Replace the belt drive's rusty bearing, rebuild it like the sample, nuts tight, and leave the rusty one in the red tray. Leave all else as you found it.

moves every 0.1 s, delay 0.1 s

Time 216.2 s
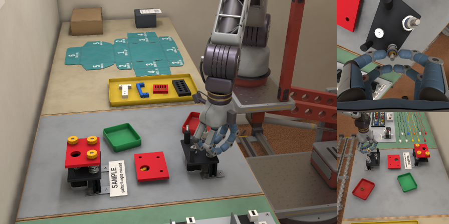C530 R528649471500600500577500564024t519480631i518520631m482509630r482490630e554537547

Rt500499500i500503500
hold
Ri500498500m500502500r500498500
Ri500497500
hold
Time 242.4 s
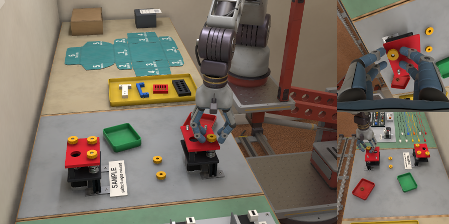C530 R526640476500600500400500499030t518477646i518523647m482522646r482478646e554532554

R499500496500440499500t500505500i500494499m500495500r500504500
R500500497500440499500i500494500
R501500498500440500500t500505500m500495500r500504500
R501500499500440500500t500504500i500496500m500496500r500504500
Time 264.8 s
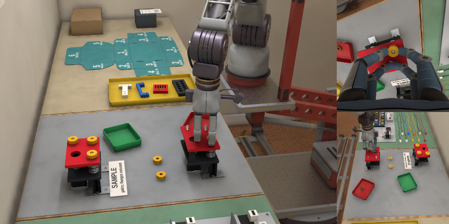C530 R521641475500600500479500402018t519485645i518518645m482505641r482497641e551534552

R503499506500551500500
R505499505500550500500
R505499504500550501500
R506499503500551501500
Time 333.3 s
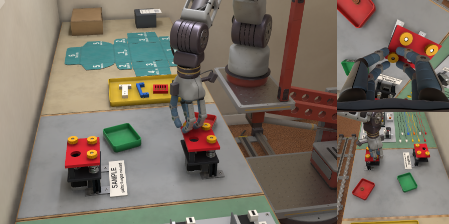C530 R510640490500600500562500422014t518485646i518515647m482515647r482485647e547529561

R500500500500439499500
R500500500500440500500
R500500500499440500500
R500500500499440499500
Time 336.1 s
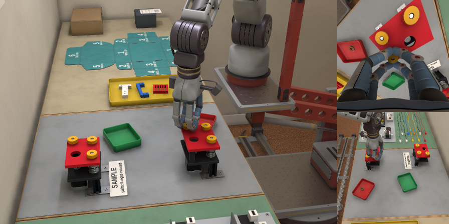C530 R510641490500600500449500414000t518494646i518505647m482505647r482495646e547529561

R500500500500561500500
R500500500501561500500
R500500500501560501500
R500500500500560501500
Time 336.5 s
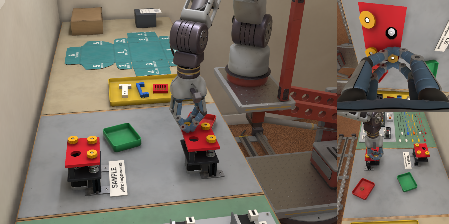C530 R510641490501600500401501485000t518494646i518505646m482505647r482495646e547529561

R500500500500561501500
R500500500500561500500
R500500500500560500500
R500499500500560501500
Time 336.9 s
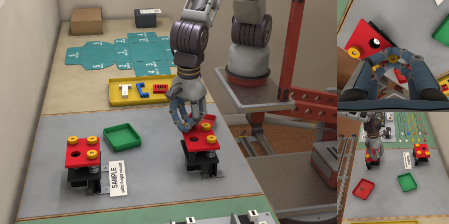C530 R510641490500600500426500567000t518494646i518505646m482505647r482495646e547529561

R500500500501560501500
R500500500501558500500t500516491i500476486m500476486r500523487
R500500500500550500500t500509495i500486492m500485492r500514492
R500500500500537501500t500498499i500501498m500500498r500500498
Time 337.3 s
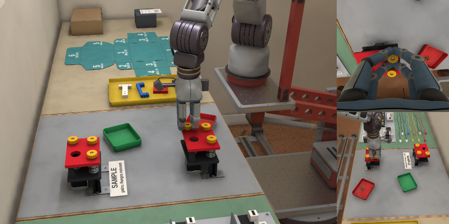C530 R510641490500600500492500600000t518494646i518505647m482505647r482495646e547529561

R500500500500520501500t500492500i500509500m500509500r500491500
Rt500492501i500510501m500509500
R500499500t500494501i500509501
hold
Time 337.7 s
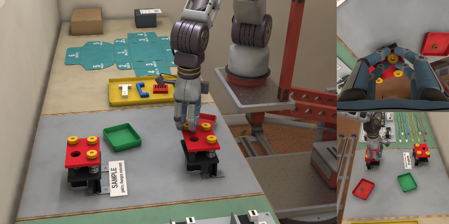C530 R510641490500600500527500596009t518487647i518512646m482512647r482488646e547529561

R500500500500495500500i500502500
R500500500500482499500
R500500500500466499500
R500500500500452500500
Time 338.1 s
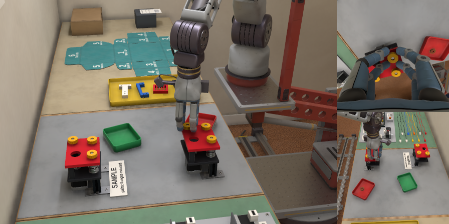C530 R510641490500600500509500600014t518486647i518515647m482514647r482486646e547529561

R500500500500444500500
R500500500500441499500
R500500500500440499500
R500500500499439499500
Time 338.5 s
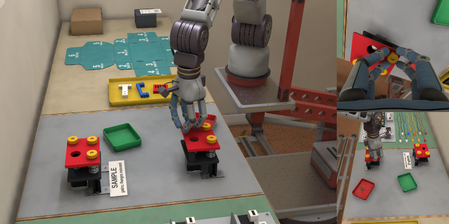C530 R510641490500600500434500575014t518486647i518515647m482515647r482486646e547529561

R500500500499439499500
R500500500500440500500
R500500500500440500500
R500500500500440499500
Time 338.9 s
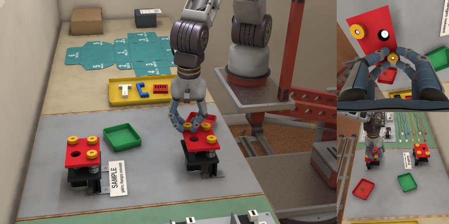C530 R510641490500600500400500496014t518486647i518515647m482515647r482486646e547529561

R500500500500440499500
R500500500499439499500
R500500500499439499500
R500500500500440500500
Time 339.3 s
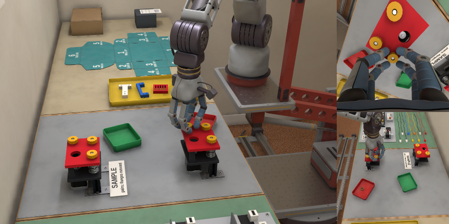C530 R510641490500600500440500420014t518486647i518515647m482515647r482486646e547529561

R500500500500440500500
R500500500500440499500
R500500500500440499500
R500500500500439500500
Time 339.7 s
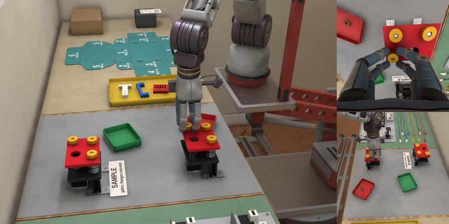C530 R510641490500600500523500403014t518486647i518515647m482515647r482486646e547529561

R500500500500439500500
R500500500500440499500
R500500500500440499500
R500500500499440499500
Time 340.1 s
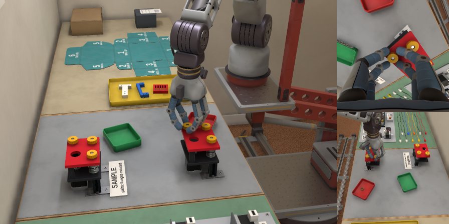C530 R510641490500600500590500456014t518486647i518515647m482515647r482486646e547529561

R500500500499439499500
R500500500500439500500
R500500500500442500500t500503500i500498500m500497500r500502500
R500500500500451500500t500506500i500495500m500495500r500505500
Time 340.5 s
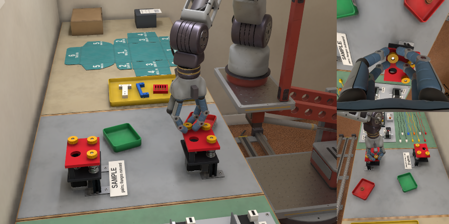C530 R510641490500600500591500542014t518486647i518515647m482515647r482486646e547529561

R500500500500463500500m500495500
R500500500500480500500t500506500i500495500m500494500r500505500
Rt500506500i500495500m500494500r500505500
Ri500495500m500494500r500505500
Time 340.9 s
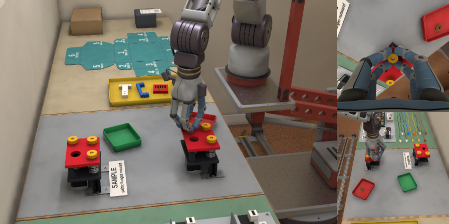C530 R510641490500600500564500577002t518492647i518510647m482509647r482491647e548529561

Ri500495500r500500499
R500500500500505500500t500507497i500490496m500490496r500509496
R500500500500518500500t500511494i500485493m500484492r500515493
R500500500500534500500t500516491i500478488m500478487r500522489
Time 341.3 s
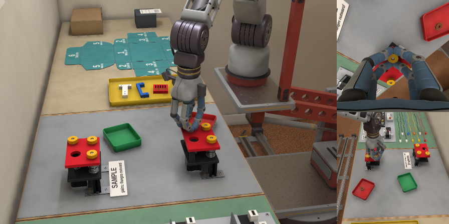C530 R510641490500600500568500573000t519495647i518507647m482506647r482493646e547529561

R500500500500548500500t500514493i500481490m500480489r500519491
R500500500500556501500t500513494i500482491m500482491r500517492
R500500500500560501500t500513493i500482490m500481490r500518491
R500500500500561500500t500514492i500479489m500479488r500520490
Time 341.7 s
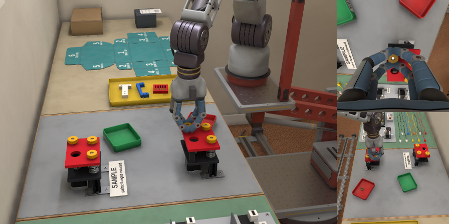C530 R510641490500600500599500510000t519496647i518507647m482505647r482494646e547529561

R500500500500561500500t500516491i500478487m500477487r500521488
R500500500501560500500t499517490i500476486m500475485r500523487
R500500500501560500500
R500500500500560501500
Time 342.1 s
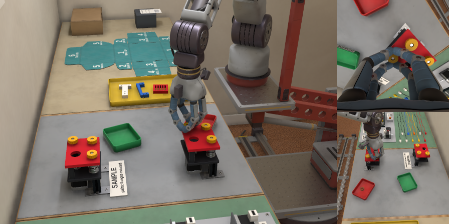C530 R510641490500600500571500430000t519496646i518506646m482505647r482495646e547529561

R500500500500561501500t500517491
R500500500500561501500r500523487
R500500500500560500500
R500499500500560500500
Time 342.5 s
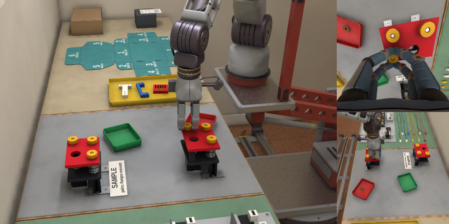C530 R510641490500600500490500400000t519496646i518506646m482505647r482495646e547529561

R500500500500561500500
R500500500500561501500
R500500500501560501500
R500500500501560500500
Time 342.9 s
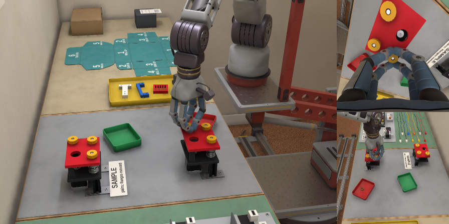C530 R510641490500600500417500444000t519496646i518506646m482505647r482495646e547529561

R500500500500561500500
R500500500500561501500
R500500500500560501500
R500500500500560501500
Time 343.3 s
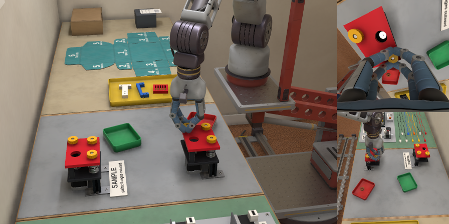C530 R510641490500600500404500529000t519496646i518506646m482505647r482495646e547529561

R500500500500561501500
R500500500500561500500
R500500500500560500500
R500500500501557500500t499516491i500477487m500476486r500522488
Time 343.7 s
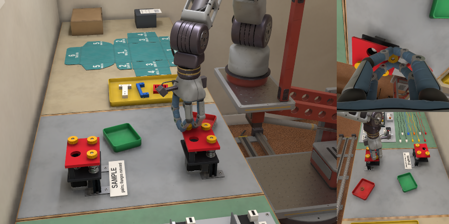C530 R510641490500600500462501593000t519496646i518506646m482505647r482495646e547529561

R500500500501549500500t499508495i500486492m500486492r500513493
R500500500500538501500t500496499i500500498m500501498r500499499
R500499500500520501500t500490500i500508500m500509500r500491501
R500499500500506500500
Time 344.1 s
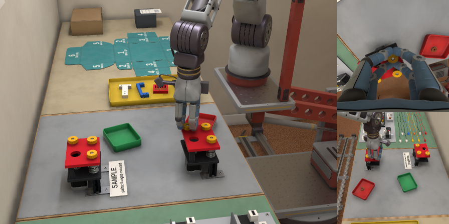C530 R510641490500600500525500597000t519493646i518507645m482507646r482494645e547529561

Ri500508501r500492501
hold
R500500500500496500500i500501500
R500500500500483500500m500501500
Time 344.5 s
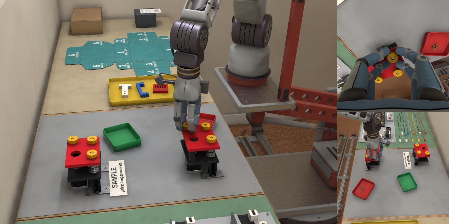C530 R510641490500600500526500596013t519486646i518515646m482514647r482485646e547529561

R500500500500467500500
R500500500500454500500
R500501500500446499500
R500501500500443499500
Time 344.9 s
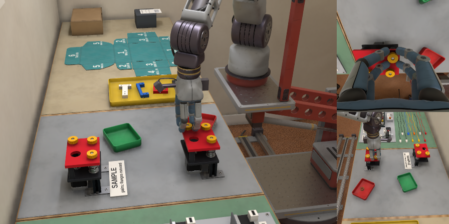C530 R510641490500600500474500597013t519486646i518515646m482515647r482485646e547529561

R500500500500442499500
R500499500499442500500
R500500500499442500500
R500500500500442499500
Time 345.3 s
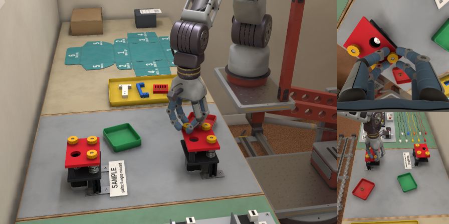C530 R510641490500600500411500545013t519486646i518515646m482515647r482485646e547529561

R500500500500442499500
R500500500500442499500
R500500500500442500500t500497500i500503500m500503500r500498500
R500500500500442500500t500493500i500506500m500506500r500494500
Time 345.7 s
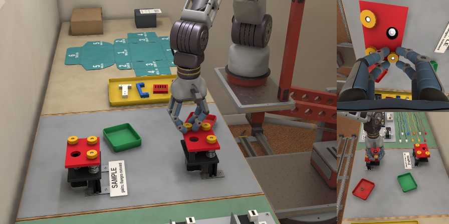C530 R510641490500600500407500462013t519486646i518515646m482515647r482485646e547529561

R500500500499442499500t500492500i500508500m500508500r500493500
R500500500500442499500m500506500
R499500500500442500500
R498500499500442500500
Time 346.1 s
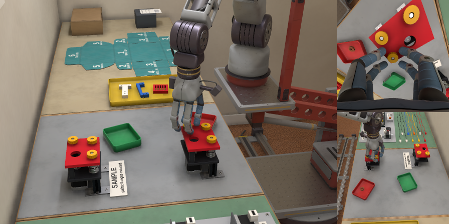C530 R510641490500600500467500405028t519478646i518522646m482522647r482479646e547529561

R496500498500442499500
R495500495500442499500
R495500493500442499500
R497500491500442500500
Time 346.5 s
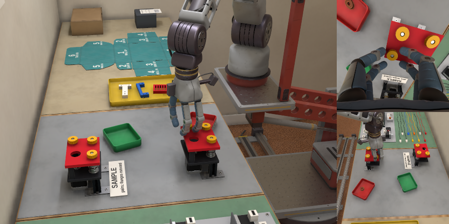C530 R509641488500600500550500413029t519477646i518523646m482523647r482478646e547530560

R500500492500445500500t500502500i500498500m500497500r500502500
R504500494500453499500t500505500i500496500m500495500r500505500
R504500497500465499500i500496500m500495500
R503500499499481500500t500505500i500496500m500494500r500505500
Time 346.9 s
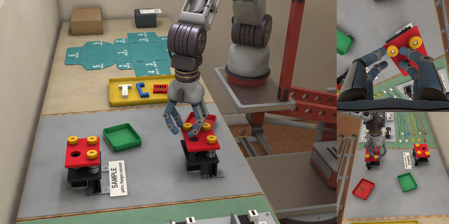C530 R509641486500600500595500469024t519480647i518521646m482520647r482480647e546531558

Rt500499500i500499500m500495500r500505500
R500500500500499500500t500513495i500482493m500482492r500518493
Rt500530483i500459475m500461474r500539475
Rt500543470i500446454m500451454r500549455
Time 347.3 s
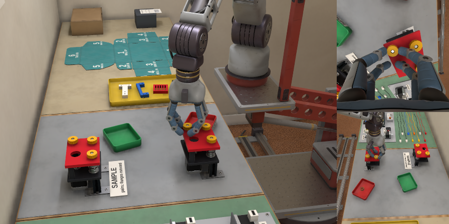C530 R509641485500600500598500480020t519482646i518518646m482508643r482492644e546531558

R499500500500504500500t499542469i500446453m500458460r500542460
R498499501500513500500t499543469i500445452m500458461r500542460
R497499501500523500500m500458462r500542461
R496499502500532500500t501542470
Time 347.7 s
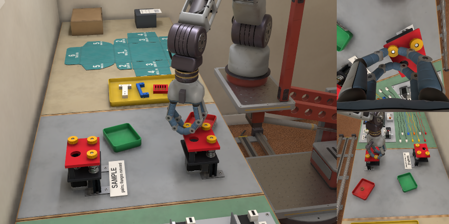C530 R509641486500600500595500468018t517484645i518518645m482504640r482495641e546531558

R496499502500538501500
R496499503500540501500
R496499504500540500500
R497499505501541500500
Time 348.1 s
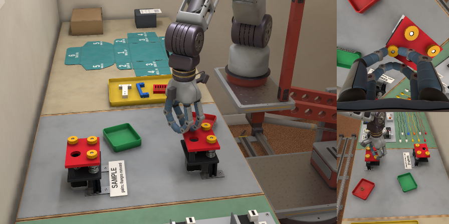C530 R507641487500600500564500423018t519484645i518518645m482504640r482495641e546531559

R498499505501541500500
R499499505500540500500
R499499506500540500500
R500499506500541500500
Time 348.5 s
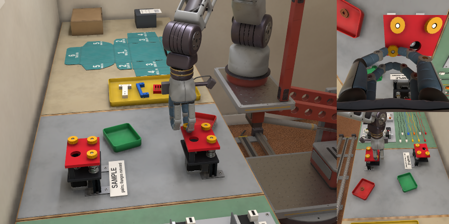C530 R506641490500600500510500401018t519484645i518518645m482504640r482495641e545530560

R501499505500539501500
R501499504501531501500
R501499503501524500500
R501499502500521500500
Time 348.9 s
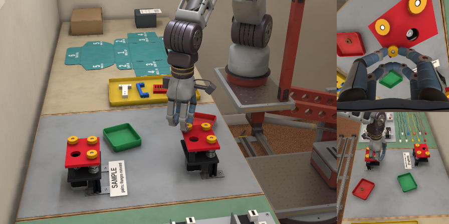C530 R506641492500600500461500408018t519484645i518518645m482504640r482495641e546529562

R501499502500519500500
R501499501500514500500
R500499500500510500500
R500499500500508500500
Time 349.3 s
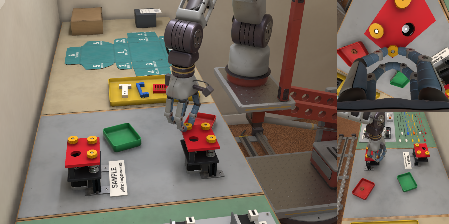C530 R507641493500600500440500420018t518484645i518517645m482504640r482495641e546529562

R500500500500498500500
hold
hold
hold
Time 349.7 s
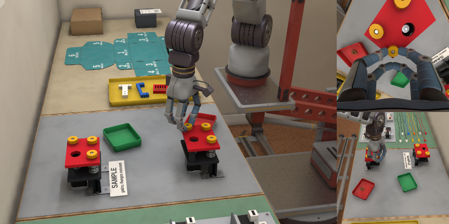C530 R507641493500600500441500419018t518484645i518518645m482504640r482495641e546528562

hold
R500499501500510500500
R501499502500520499500
R502499502500525500500
R502499502500526500500
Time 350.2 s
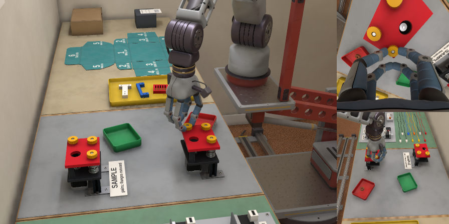C530 R507641493500600500428500431018t518484645i518517645m482504640r482495641e546528563

R503499502500526500500
R502499502500525500500t501534480i500453467m500465473r500535473
R501499501500517500500t501513495i500481493m500486493r500514493
R500498501500509500500t501500500i500500501m500499500r500501500
